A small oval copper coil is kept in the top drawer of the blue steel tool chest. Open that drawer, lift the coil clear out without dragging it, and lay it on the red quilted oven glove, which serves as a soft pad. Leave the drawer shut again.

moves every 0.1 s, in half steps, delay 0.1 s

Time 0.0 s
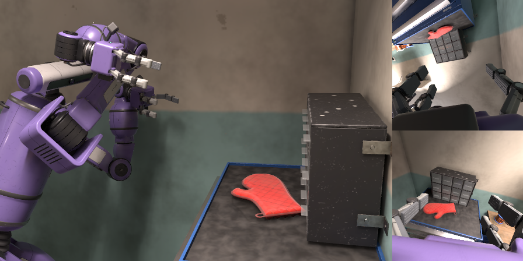C516 R472530517595529490488503401128e442523602 L469578633581519445557496582128e411647643

hold
L502506499502500499500
L505516495506500493495
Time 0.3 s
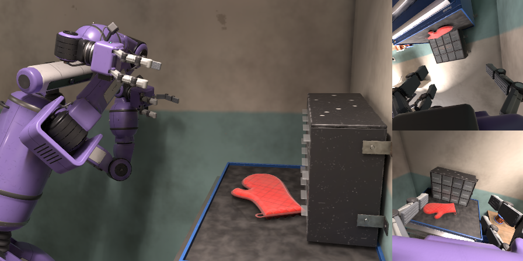C516 R472530517595529490488503401128e442523602 L469578632581519445557495582128e410647643

L510532492511502489500
L515546490519502484492
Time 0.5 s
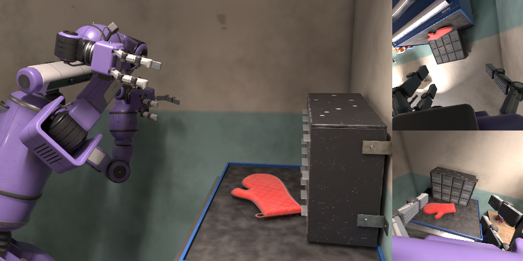C516 R472530517595529490488503401128e442523602 L470582631582518445557489581123e407651641

L520556487524502480500
L523558485525504478495
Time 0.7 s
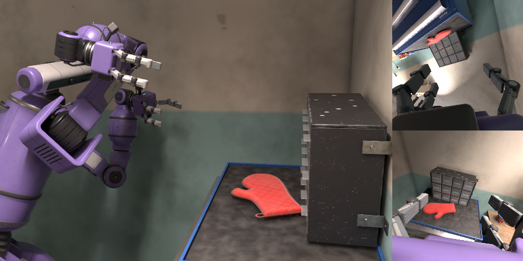C516 R472530517595529490488503401128e442523602 L472588630583517446556477579119e402656639

L525560484525504478500
L526560482525504478494
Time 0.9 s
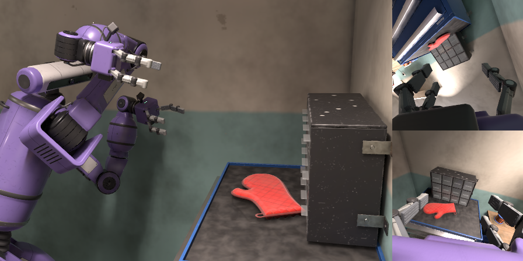C516 R472530517595529490488503401128e442523602 L475595628583515446555464575114e396661636

L526558482525502478500
L528558481525502478493
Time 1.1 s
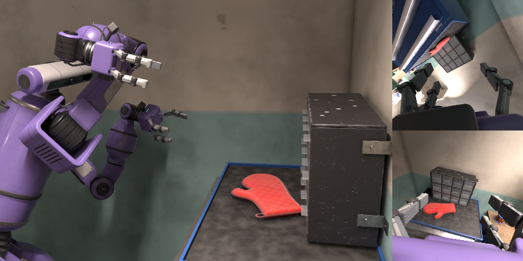C516 R472530517595529490488503401128e442523602 L478601626584513447552452571109e390665633

L530556479526504480500
L532556480526502480493
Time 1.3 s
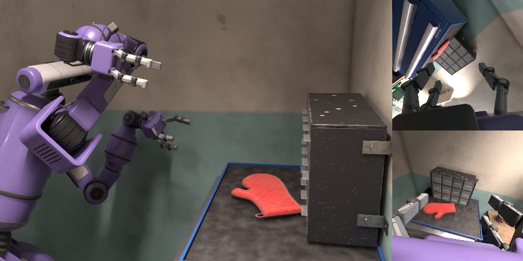C516 R472530517595529490488503401128e442523602 L482608624584511447549441564102e385667631

L531554477527502478500
L530552475527502478492
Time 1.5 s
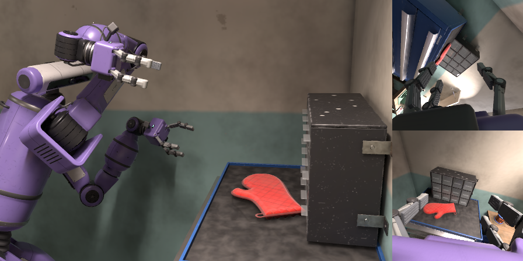C516 R472530517595529490488503401128e442523602 L485612622584510447545433559096e383668630

L532552473526502480500
L533552472526502480491e478510484
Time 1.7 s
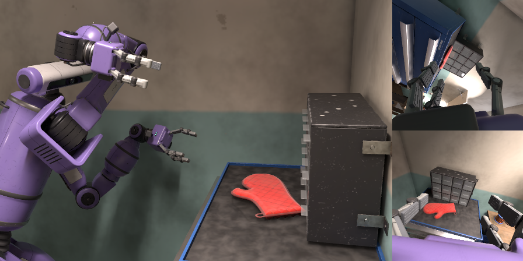C516 R472530517595529490488503401128e442523602 L489620618585508447538422549089e378671628

L529550470526500480500
L527550468526500480490
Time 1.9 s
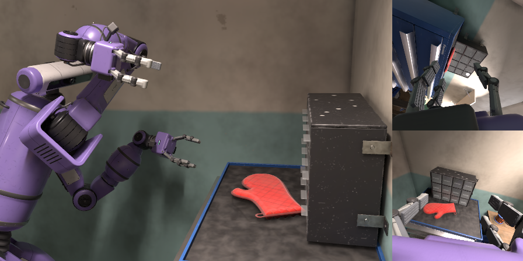C516 R472530517595529490488503401128e442523602 L493625615585507448532414541081e375672626

L526548466527500478500
L526548464526500480488
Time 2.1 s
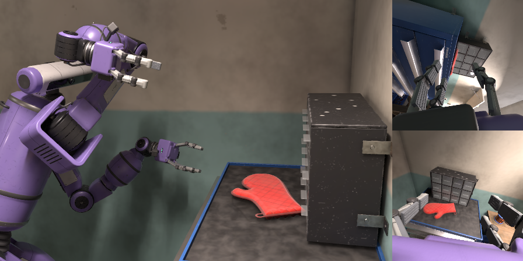C516 R472530517595529490488503401128e442523602 L496631611586505449524408531072e373672626

L525548463528498481500
L521548460528498481495
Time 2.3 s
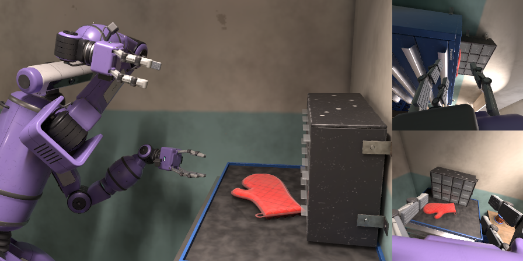C516 R472530517595529490488503401128e442523602 L499636607586504450516404521062e372673625

L519548460526498480500
L517544461524498482500
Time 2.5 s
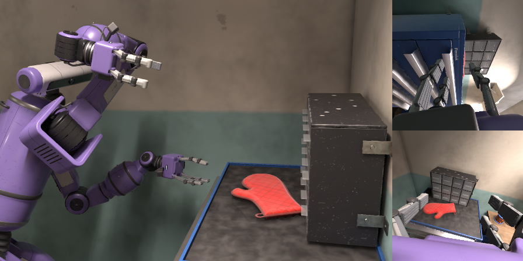C516 R472530517595529490488503401128e442523602 L501642602587502451508401511060e370673625

L515536469518498486500
L514524479513498491500
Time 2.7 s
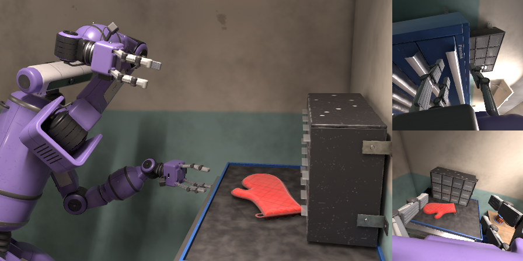C516 R472530517595529490488503401128e442523602 L503646598587500451502400503060e369674625

L509514488507498496500
L504504495
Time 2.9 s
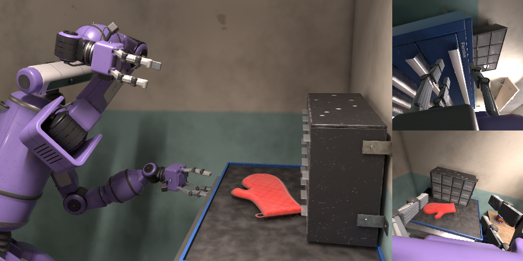C516 R472530517595529490488503401128e442523602 L504647597588500452500400500060e369673624

L501502498500500500500
L500500500
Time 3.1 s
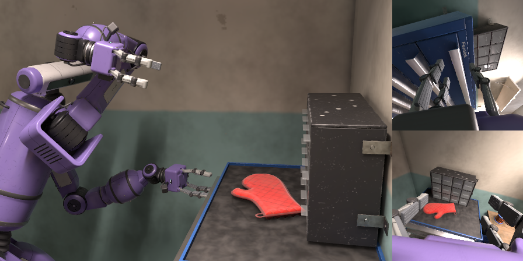C516 R472530517595529490488503401128e442523602 L504648597588500452500400500060e369673624

L500500500500500500491
L511498499
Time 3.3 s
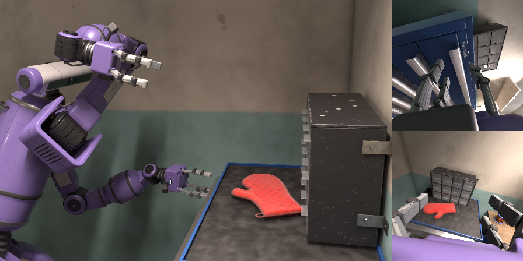C516 R472530517595529490488503401128e442523602 L504648597588500452500400500060e369673624

L526498497500502500482
L535496495
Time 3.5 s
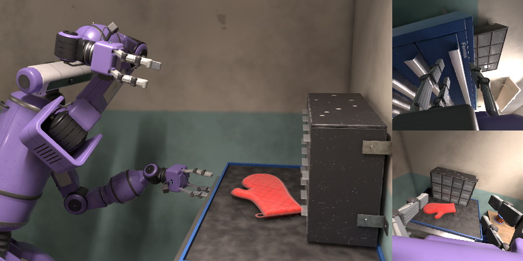C516 R472530517595529490488503401128e442523602 L506647596588500452500400500060e370673624

L535498493500500500460
L524498494500500500460
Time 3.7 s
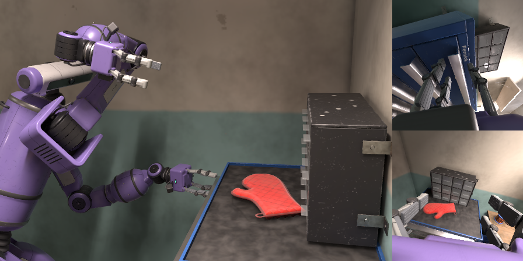C516 R472530517595529490488503401128e442523602 L510647596587500451500400500044e374672625

L509500498500500500465
hold
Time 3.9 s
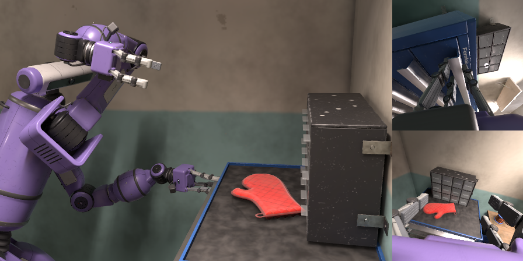C516 R472530517595529490488503401128e442523602 L512647595587500451500400500023e377671625

hold
R501506502499500504500 L493498502
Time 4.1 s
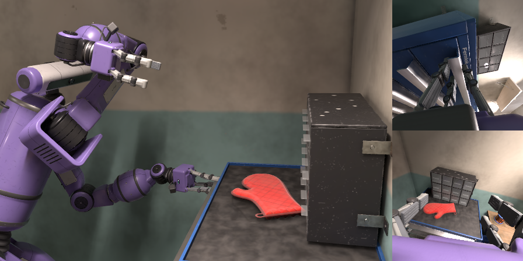C516 R472530517595529490488503401128e442523602 L512647595587500451500400500023e377671626

R498514508500498508493 L480498505
R495524517500496516500 L455498513
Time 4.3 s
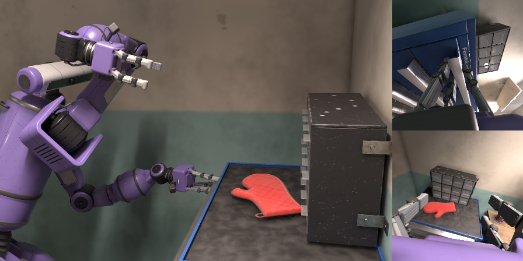C516 R473532518594532490489503401128e442524603 L511647595587500451499400500023e376672625

R490536522500496525488 L426500519
R487542524500494531500 L406500524
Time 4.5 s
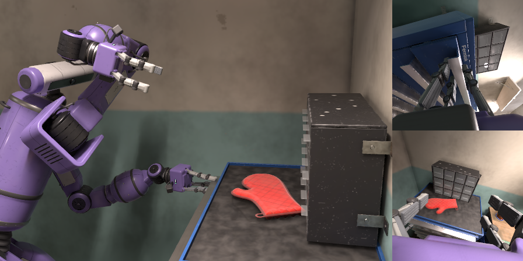C516 R472536520591541492490502401121e443526604 L504647597587500451499400500023e369674626

R490546522499490533488 L406500524
R496550515499488535500 L411500523
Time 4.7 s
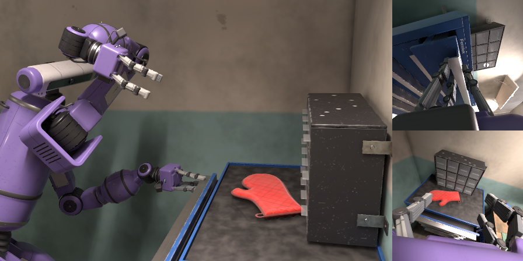C516 R471541523585552495494500400110e443527605 L493647600587500451499400500023e360676626

R499550510497486534492 L413500524
R498548508497486532500 L410500525
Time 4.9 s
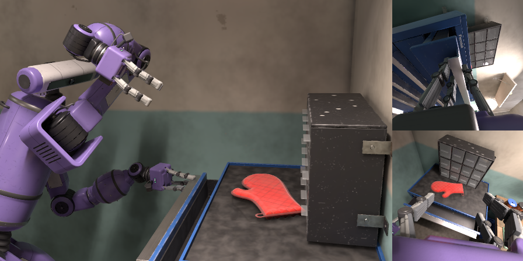C516 R471547524578563498499499400103e445528604 L484647602587499451499400500023e350677627

R496550505497486532491 L408500525
R501552504494484531500 L408500525
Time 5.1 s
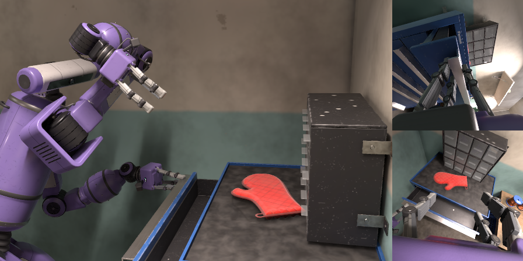C516 R471553524569572502505498400096e447529603 L473647604587499451499400500023e341677629

R505554504492482529489 L408500525
R508554502492482529500 L413500524
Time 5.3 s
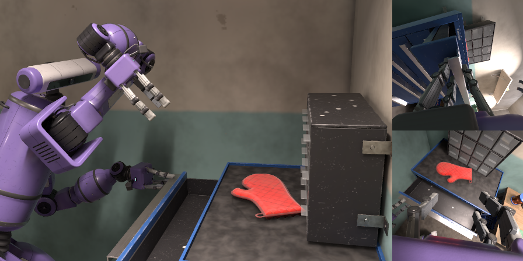C516 R471559525560580504512496401087e449531603 L463647607587499451499400500023e330676631

R509556505490482528487 L419500524
R511560507489482526500 L435498520
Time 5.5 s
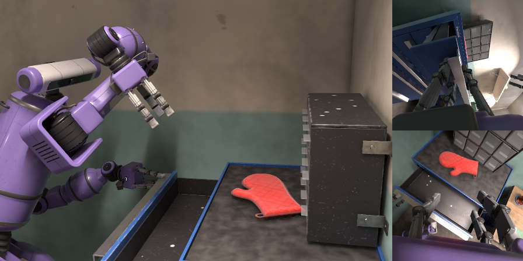C516 R472566525550586505520494402077e452535603 L454647609587499451499400500023e320674633

R513564512485480525491 L455498515
R516564517484482522500 L475498510
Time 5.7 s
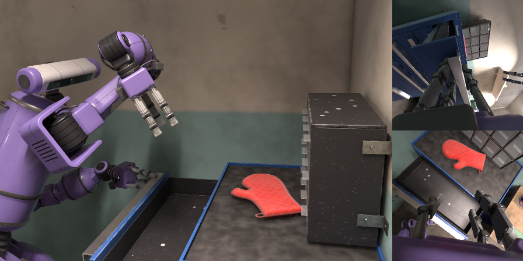C516 R474573526541591504528491404069e455540605 L449647610587499451499400500023e315672634

R517564521482484520500
R515554521483488516500
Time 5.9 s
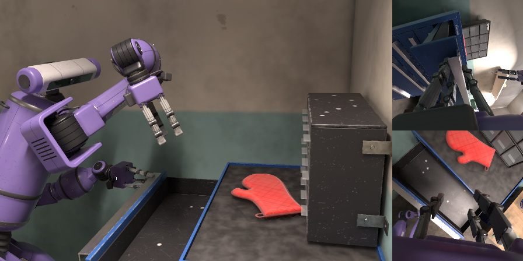C516 R476580528533594500535487407068e455549609 L448647610587499451499400500023e314672634

R510538517487492511500
R506520510 L497498503
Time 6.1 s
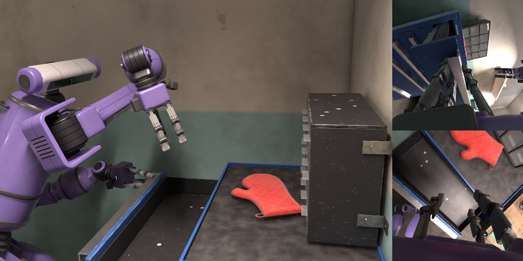C516 R477584530530595496538485409068e455553610 L448647610587499451499400500023e314672634

R501506502498498501500
hold
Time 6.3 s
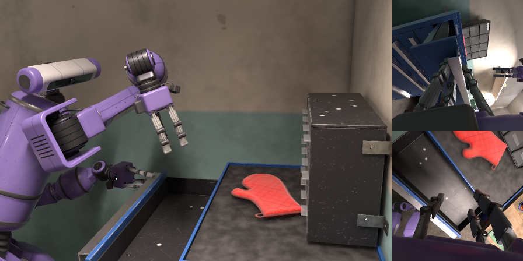C516 R478586531528596495540483410068e455557612 L448647610587499451499400500023e314672634

hold
R499500502
L490498506
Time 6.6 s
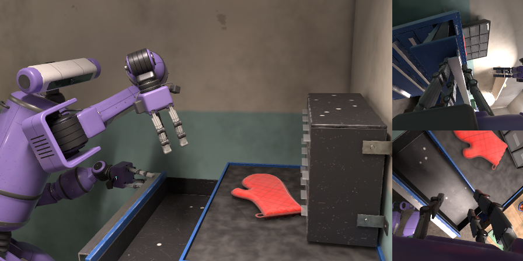C516 R478586531528596495540483410068e455557612 L448647610587499451499400500023e314672634

L479498509
L463498513
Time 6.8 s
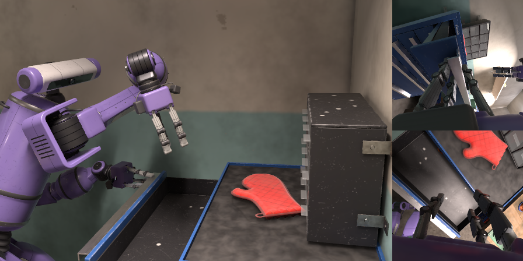C516 R478586531528596495540483410068e455557613 L447647611587499451499400500023e312671634

L448498517
L435500520
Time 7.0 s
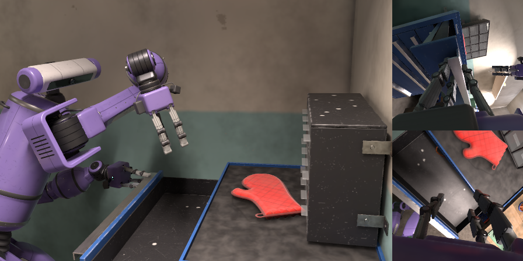C516 R478586531528596495540483410068e455557612 L441647612587499451499400500023e306669635

L428500520
L430500520
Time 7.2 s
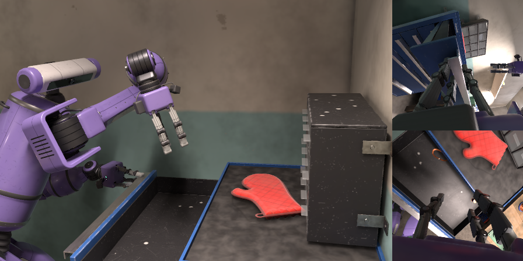C516 R478586531528596495540483410068e455557612 L436647613587499451499400500023e301667636

L437500518
L450498515
